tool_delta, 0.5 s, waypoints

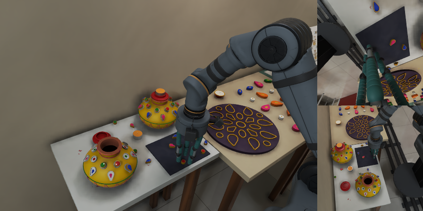R 137 629 565, 0 100 0, -76 0 65, 30. Base. Camera 1426, 4 59 81, 100 -7 0

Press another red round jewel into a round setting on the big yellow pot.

R500501512 B500500500
